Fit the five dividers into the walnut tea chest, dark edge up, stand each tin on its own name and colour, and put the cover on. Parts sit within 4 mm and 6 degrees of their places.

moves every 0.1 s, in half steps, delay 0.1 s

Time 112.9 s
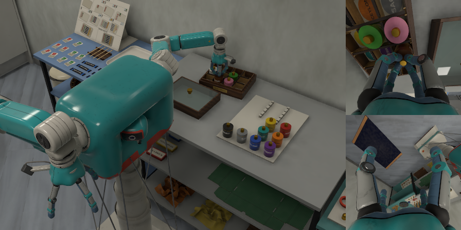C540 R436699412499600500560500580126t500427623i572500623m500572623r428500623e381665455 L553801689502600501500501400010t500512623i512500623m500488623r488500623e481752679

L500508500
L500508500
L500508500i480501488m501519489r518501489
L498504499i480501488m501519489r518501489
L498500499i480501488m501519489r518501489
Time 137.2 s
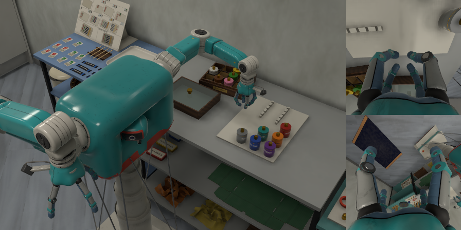C540 R436699412499600500560500580126t500427623i572500623m500572623r428500623e381665455 L576797614501600502506502400028t500520623i521500623m500479623r480500623e530741670

L479498399498502501500e562508454
L480498408e556518452
L483498421e547528452
L486498434
L488500449
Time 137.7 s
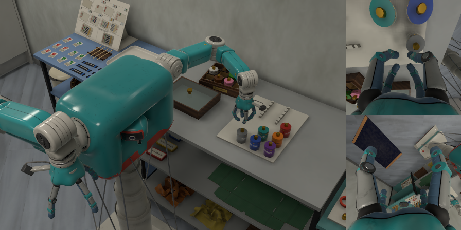C540 R436699412499600500560500580126t500427623i572500623m500572623r428500623e381665455 L571797591500600501505501400028t500520623i521500623m500479623r480500623e545746658

L491502463
L494502476
hold
hold
hold
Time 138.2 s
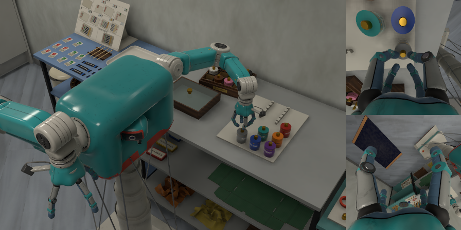C540 R436699412499600500560500580126t500427623i572500623m500572623r428500623e381665455 L570798585500600501505501400028t500520623i521500623m500479623r480500623e548750653

hold
hold
hold
hold
L499498502
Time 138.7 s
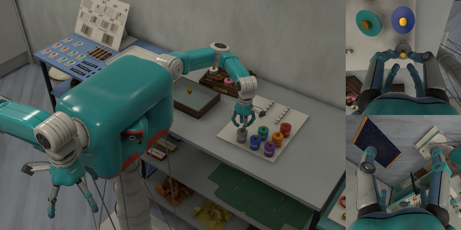C540 R436699412499600500560500580126t500427623i572500623m500572623r428500623e381665455 L570798585500600500505500400028t500520623i521500623m500479623r480500623e548750653

hold
hold
hold
Le497518495
Le492538492
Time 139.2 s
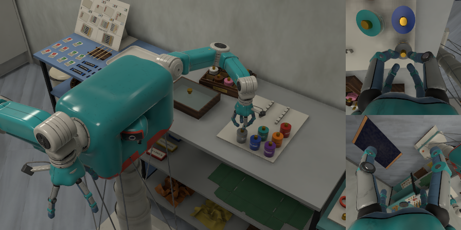C540 R436699412499600500560500580126t500427623i572500623m500572623r428500623e381665455 L570798585500600500505500400028t500520623i521500623m500479623r480500623e547751653

Le490544489
hold
hold
hold
L500500500
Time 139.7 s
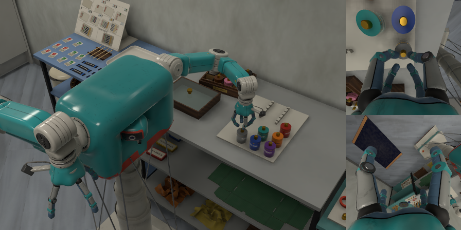C540 R436699412499600500560500580126t500427623i572500623m500572623r428500623e381665455 L570798585500600500505500400028t500520623i521500623m500479623r480500623e546756652

L500510500e501494502
L500522500e501490504
L500526500e499496502
L500524500t500495500i496500500m500504500r504500500e498502499
L498518499t500494500i495500500m500505500r505500500e496508501
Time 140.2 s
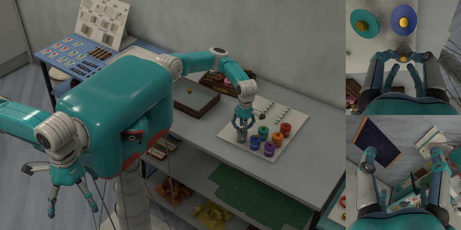C540 R436699412499600500560500580126t500427623i572500623m500572623r428500623e381665455 L570803585500600501505501400026t500519623i520500623m500480623r480500623e546755653

L500512500t500494500i495500500m500505500r505500500
L499506502t500494500i495500500m500505500r506500500
Lt500494500i495500500m500505500r506500500
Lt500498500i495500500m500505500r506500500
Lt500500499i494500499m500501499r502500499
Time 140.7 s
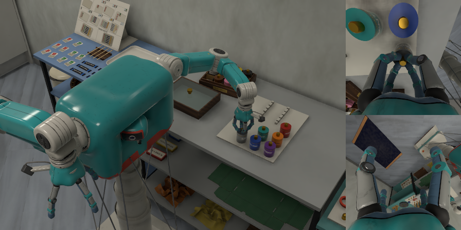C540 R436699412499600500560500580126t500427623i572500623m500572623r428500623e381665455 L570805585500600500505500400013t500512624i514500624m500486624r487500624e546756653

Lt500494497i494500497m500506497r506500497
Lt500488494i488500493m500513493r514500492
L500496500t500484492i482500489m500520489r521500488
L498482499t500485492i481500488m500520488r521500487
L498464499
L500444500r520500488e512468501
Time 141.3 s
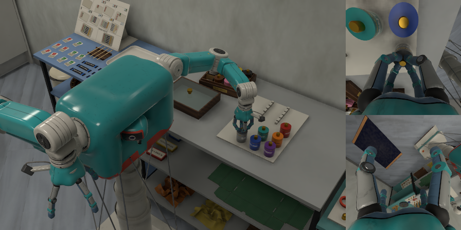C540 R436699412499600500560500580126t500427623i572500623m500572623r428500623e381665455 L570803585500600500505500400010t500510623i512500623m500487623r488500623e546755653

L501428504e517436505
L501422527e500422525
L502428554e474424545
L505450578e452442556
L508474589e440474557
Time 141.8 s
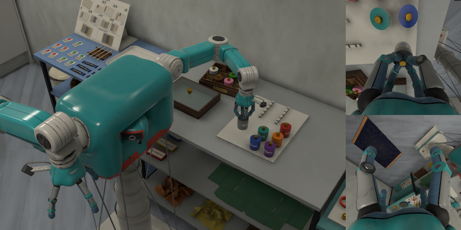C540 R436699412499600500560500580126t500427623i572500623m500572623r428500623e381665455 L571786593500600500505500400010t500510623i512500623m500487623r488500623e542737661

L509488600e430510554
L511492608e425522551
L510496612502500499500e423510548
L510496614e425502543
L510498614e431494536
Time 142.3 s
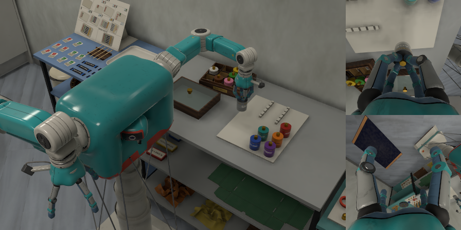C540 R436699412499600500560500580126t500427623i572500623m500572623r428500623e381665455 L573783621500600500505500400010t500510623i512500623m500487623r488500623e522740674

L512498613e439498528
L511498610501500498500e447508519
L511498610e455508515
L509502610
L509504608
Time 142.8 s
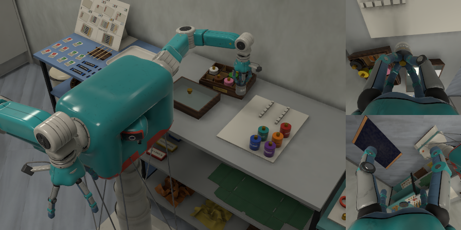C540 R436699412499600500560500580126t500427623i572500623m500572623r428500623e381665455 L576783651501600500505500400010t500510623i512500623m500487623r488500623e509741679

L510508598
L509512585
L506522566
L504532542
L503534521
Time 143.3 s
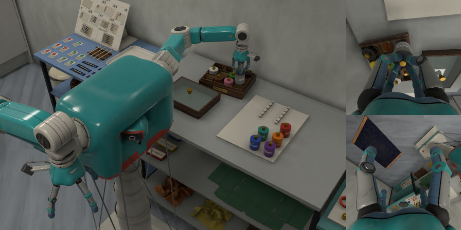C540 R436699412499600500560500580126t500427623i572500623m500572623r428500623e381665455 L577788674501600501505501400010t500510623i512500623m500487623r488500623e505742680

L502530507
L500518500
hold
hold
hold
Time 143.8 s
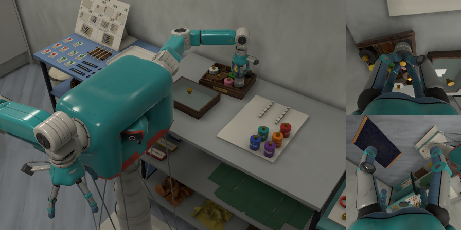C540 R436699412499600500560500580126t500427623i572500623m500572623r428500623e381665455 L578793675501600501505501400010t500510623i512500623m500487623r488500623e505744680

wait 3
L500500500
L501502498499500502500
L501504496499500504500
L501506498
L500510500
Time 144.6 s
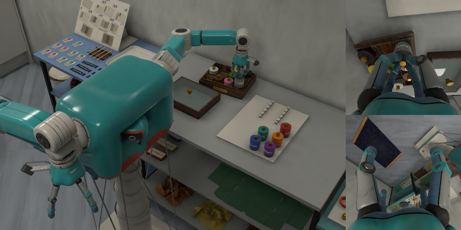C540 R436699412499600500560500580126t500427623i572500623m500572623r428500623e381665455 L578795675499600501505501400010t500510623i512500623m500487623r488500623e506744679

L498510499
L498510499
L500508500
L499508502
L499510502
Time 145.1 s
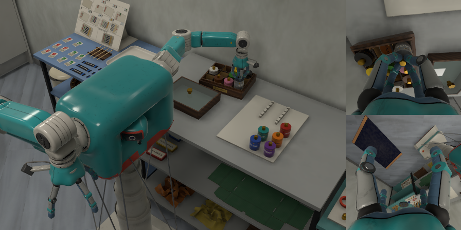C540 R436699412499600500560500580126t500427623i572500623m500572623r428500623e381665455 L578798675499600501505501400010t500510623i512500623m500487623r488500623e506745679

L500510500
L500508500
L500508500
L500510500
L500510500i482500489m499519489r520500487
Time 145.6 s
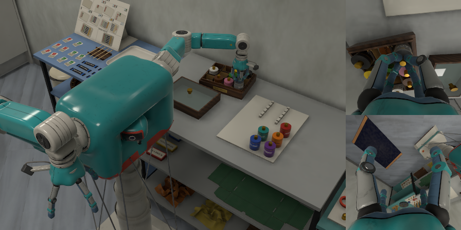C540 R436699412499600500560500580126t500427623i572500623m500572623r428500623e381665455 L578801675499600501505501400010t500510623i512500623m500487623r488500623e506746679

L500508500m499519489
L500508500m499519489
L500508500m499519488
L500508500m499519489
Lm499519489
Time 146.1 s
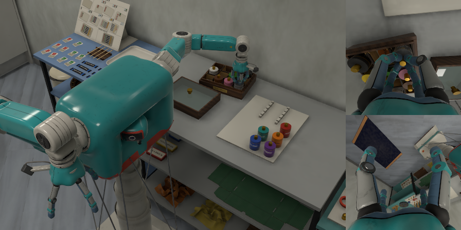C540 R436699412499600500560500580126t500427623i572500623m500572623r428500623e381665455 L578804675499600501505501400010t500510623i512500623m500487623r489500623e506747679

Lm499519489
Lm499519489
Lm499519489
L498500499t500490495i487500493m499514493r515500492
L498498499t500497499i496500498m500504498r504500498
Lt500501500i501500500m500499500r499500500
L499496502t500502500i502500500m500498500r498500500
L500494500t500503500i503500500m500497500r497500500
L501486498t500505500i504500500m500496500r496500500
L502476492500498500500t500508500i507500500m500494500r493500500
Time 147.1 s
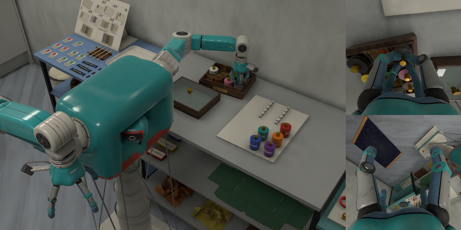C540 R436699412499600500560500580126t500427623i572500623m500572623r428500623e381665455 L578804675499600501505501400017t500514624i515500623m500484623r485500623e506747679

L504474478500496500500i505500500m500496500
L506476462500496500500t500503499i503500500
L511480443500494500500
L512484429500492500500e527504491
L514488413500490500500e535510486
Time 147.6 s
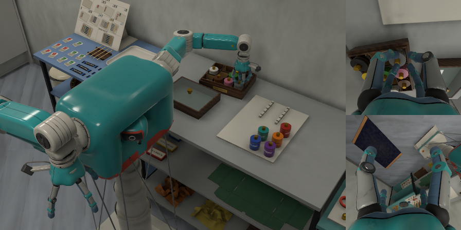C540 R436699412499600500560500580126t500427623i572500623m500572623r428500623e381665455 L579798667499600501509501400028t500520623i521500623m500479623r479500624e508745679

L517490403500490500500
L518494397500490500500
L519496393498490499500
L520498392498490499500
L518498391500488500500
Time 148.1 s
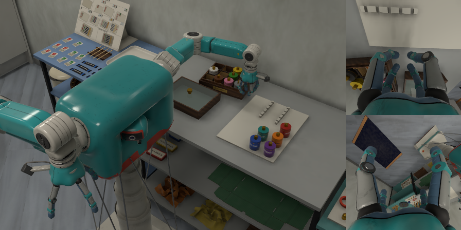C540 R436699412499600500560500580126t500427623i572500623m500572623r428500623e381665455 L585797638500600501519501402028t500520623i521500623m500479623r479500624e524746672

L518496391500488500500
L517496393498490499500e566508453
L519496395498490499500e563518448
L517498401500490500500e561526441
L515498409500490500500
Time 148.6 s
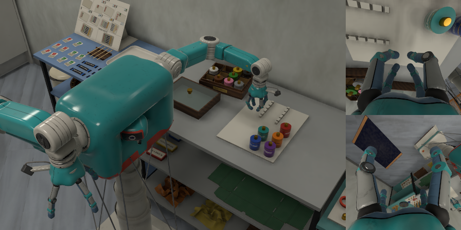C540 R436699412499600500560500580126t500427623i572500623m500572623r428500623e381665455 L590797609500600501529501404028t500520623i521500623m500479623r479500624e542748659

L513498419498492499500
L511500433498494499500
L510500447499494498500
L506500460
L503500474e516500479
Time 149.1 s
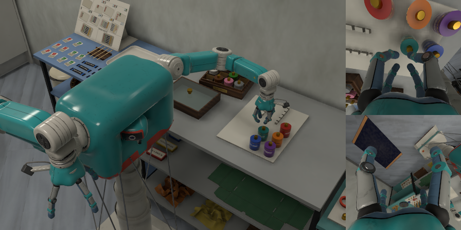C540 R436699412499600500560500580126t500427623i572500623m500572623r428500623e381665455 L594797591500600501535501406028t500520623i521500623m500479623r479500624e552754647

L501500488500500500500
hold
hold
hold
hold
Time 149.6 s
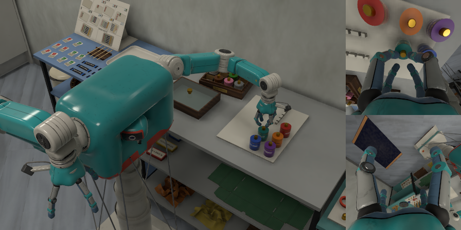C540 R436699412499600500560500580126t500427623i572500623m500572623r428500623e381665455 L595798588500600501535501406028t500520623i521500623m500479623r479500624e553753646

L500510500499500502500
L502522501
L499528502499500502500
L499524502t500496501i496500500m500505500r505500500
L500518500i495500500r506500500
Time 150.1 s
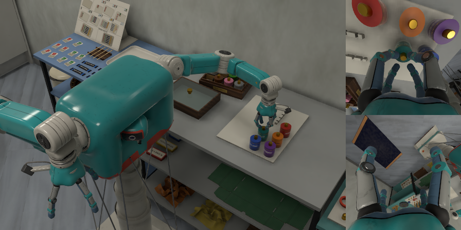C540 R436699412499600500560500580126t500427623i572500623m500572623r428500623e381665455 L595802588499600501535501406028t500520623i521500623m500479623r479500624e552755646

L500512500t500495500i495500500m500505500r506500500
L498506501t500494500i495500500m500506500r506500500
Lt500494500i495500500m500506500r506500500
L500498500t500494500i494500500m500506500r507500500
Lt500500499i494500499m500501499r502500499
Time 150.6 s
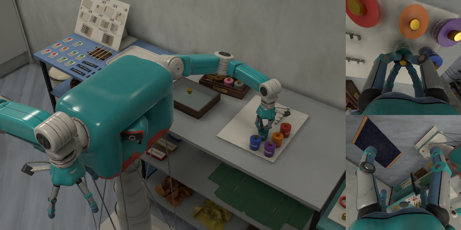C540 R436699412499600500560500580126t500427623i572500623m500572623r428500623e381665455 L595805588499600500535501406013t500513624i514500624m500487624r487500624e552756645

Lt500493496i492500496m500509495r509500495
Lt500488493i486500491m500516491r516500490
Lt500484491i481500487m500521487r522500486
Li481500488
Lm500520488
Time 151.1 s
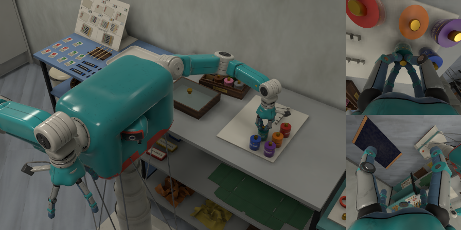C540 R436699412499600500560500580126t500427623i572500623m500572623r428500623e381665455 L595805588499600501535501406010t500512623i512500623m500488623r488500623e552756645

hold
L498496499
hold
hold
L500496500
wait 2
L498480501
L498462501
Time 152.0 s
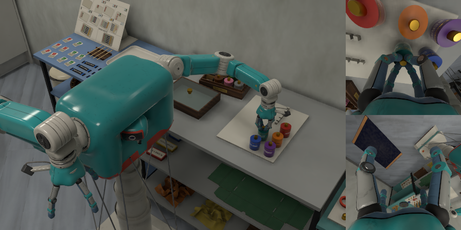C540 R436699412499600500560500580126t500427623i572500623m500572623r428500623e381665455 L595805588499600501535501406010t500512623i512500623m500488623r488500623e552756645

L500440500
L498426506e510450511
L494422530e499434529
L487430557
L483452582
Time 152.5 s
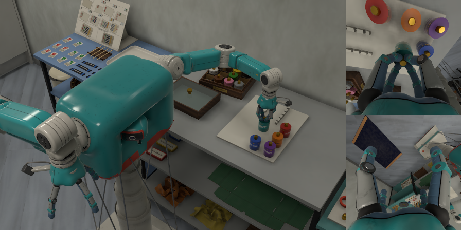C540 R436699412499600500560500580126t500427623i572500623m500572623r428500623e381665455 L594788592499600501535501406010t500512623i512500623m500488623r488500623e551742651

L479472596
L480486600e433472567
L480494602e431506559
L478500610500500500500e428514554
L479498612
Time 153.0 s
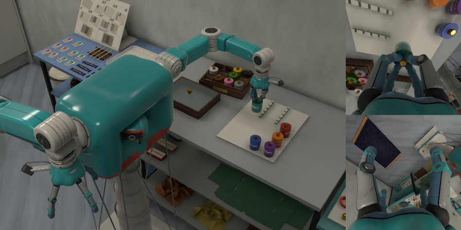C540 R436699412499600500560500580126t500427623i572500623m500572623r428500623e381665455 L588783618499600500535500406010t500512623i512500623m500488623r488500623e534737668

L479496614502500499500
L477498614e428506539
L477498614e431498534
L477498612e440504526
L478498610e443510520
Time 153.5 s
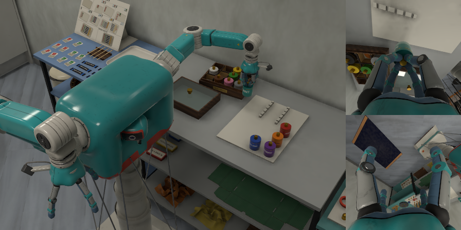C540 R436699412499600500560500580126t500427623i572500623m500572623r428500623e381665455 L582783648500600500535500406010t500512623i512500623m500488623r488500623e515740677

L477500612e446508517
L477500612501498498500
L477500612
L480498610502500499500
L480498610e476504504
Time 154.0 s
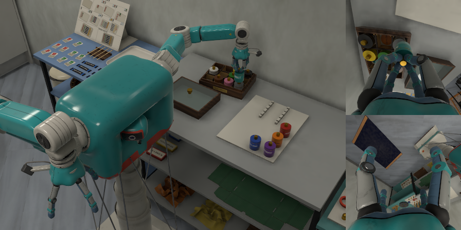C540 R436699412499600500560500580126t500427623i572500623m500572623r428500623e381665455 L575783678501600501535500407010t500512623i512500623m500488623r488500623e503740681

L478500608e483506502
L479504606
L481508598
L484512587501500498500
L487522565
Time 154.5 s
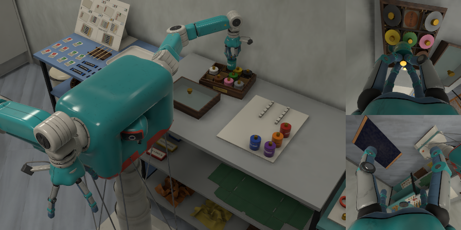C540 R436699412499600500560500580126t500427623i572500623m500572623r428500623e381665455 L570785706501600501535501406010t500512623i512500623m500488623r488500623e502740681

L493532544
L496534522
L498530508
L499518502
hold
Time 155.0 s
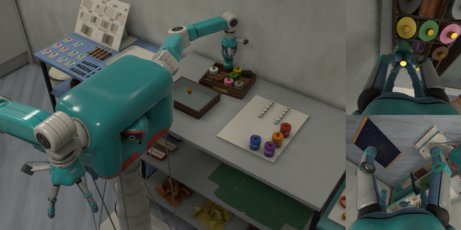C540 R436699412499600500560500580126t500427623i572500623m500572623r428500623e381665455 L568792714501600501535501406010t500512623i512500623m500488623r488500623e503742680

hold
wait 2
L500498500
L500500500499500504500
L500502500497500505500
L500504500
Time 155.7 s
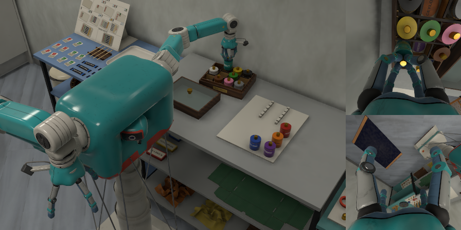C540 R436699412499600500560500580126t500427623i572500623m500572623r428500623e381665455 L568793714500600501535501406010t500512623i512500623m500488623r488500623e504742680

L498508499
L498510499
L500510500m499520488
L500510500m499520488
L500510500m499520488
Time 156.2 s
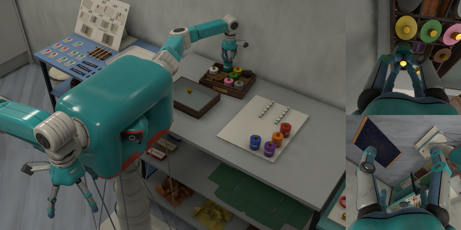C540 R436699412499600500560500580126t500427623i572500623m500572623r428500623e381665455 L568796714499600500535500406010t500512623i512500623m500488623r488500623e505744680

L500508500m499520488
L500508500m499520488
L500510500m499520488
L500510500m499520488
L500508500m499520488
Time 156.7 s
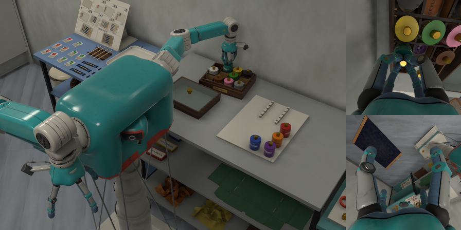C540 R436699412499600500560500580126t500427623i572500623m500572623r428500623e381665455 L568800714499600500535500406010t500512623i512500623m500488623r488500623e505745679

L500508500m499520488
L500510500m498520488
L500510500m498520488
L500508500m498520488
L498508499m498520488
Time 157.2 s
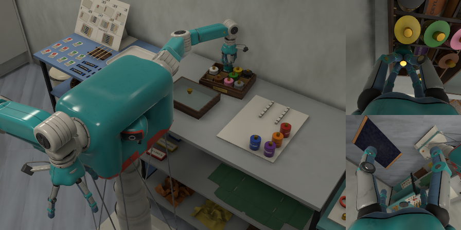C540 R436699412499600500560500580126t500427623i572500623m500572623r428500623e381665455 L568802714499600500535500406010t500512623i512500623m500488623r488500623e505746679

L498506499m498520488
L500502500m498520488
Lm498520488
Lm498520488
Lt500486492i482500489m498519489r520500488
Lt500493497i491500496m499509496r510500495
Lt500501500i500500501m500500501r500500501
L500496500t500502500i501500500m500498500r498500500
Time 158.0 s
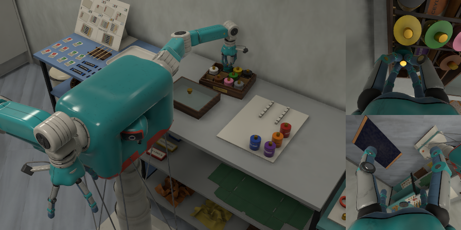C540 R436699412499600500560500580126t500427623i572500623m500572623r428500623e381665455 L568804714499600500535500406011t500512624i512500623m500488623r488500624e505747679

Lt500503499i502500499m500497499r497500499
L500490500t500503499i503500499m500497499r497500499
L501480496t500506500i507500500m500493500r492500500
L504474485i506500500m500494500r494500500e498500501
L511476472
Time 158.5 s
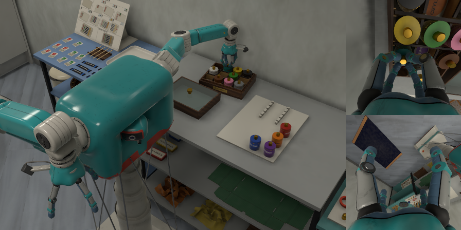C540 R436699412499600500560500580126t500427623i572500623m500572623r428500623e381665455 L568801713499600500535500406023t500518623i518500623m500482623r482500623e505746679

L519480457
L523482444
L529486429500502500500
L534490416
L539492407
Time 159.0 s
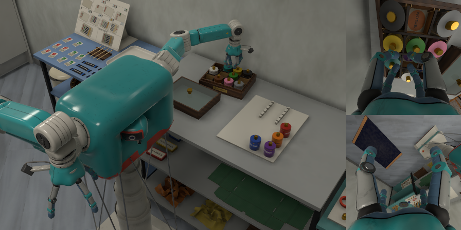C540 R436699412499600500560500580126t500427623i572500623m500572623r428500623e381665455 L575797699499600500534500406028t500520623i521500623m500479623r479500623e506746679

L540494403
L540496401500502500500e536512487
L542498401e544514482
L542498401e546510481
L540496401e551506478
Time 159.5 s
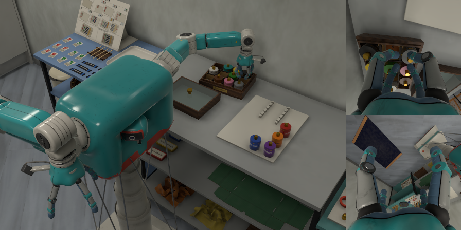C540 R436699412499600500560500580126t500427623i572500623m500572623r428500623e381665455 L586797672499600501534501406028t500520623i521500623m500479623r479500623e516749675

L540496401
L540496401500502500500
L540498401
L540498401
L542496401e561510456
